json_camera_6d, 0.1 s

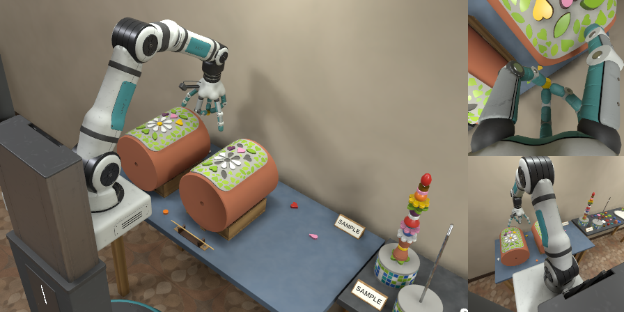R -95 -157 1900, -13 73 67, 64 -46 62, 13, tips 0 -14 133, 89 -29 145, 9 12 132, -9 13 133, -90 -29 145. Base. Camera 1298, 4 -79 -61
{"arm": {"position": [-0.095, -0.157, 1.900], "rotation": [-0.757, -0.510, 0.407, 0.640, -0.455, 0.619], "gripper": 0.013, "thumb": [0.000, -0.014, 0.133], "index": [0.089, -0.029, 0.145], "middle": [0.009, 0.012, 0.132], "ring": [-0.009, 0.013, 0.133], "little": [-0.090, -0.029, 0.145]}, "base": [0.000, 0.000, 0.000]}

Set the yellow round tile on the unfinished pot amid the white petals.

{"arm": {"position": [-0.076, -0.124, 1.853], "rotation": [-0.759, -0.492, 0.427, 0.639, -0.434, 0.636], "gripper": 0.000, "thumb": [0.000, -0.009, 0.129], "index": [0.089, -0.029, 0.145], "middle": [0.006, 0.008, 0.129], "ring": [-0.006, 0.009, 0.130], "little": [-0.090, -0.029, 0.145]}, "base": [0.000, 0.000, 0.000]}
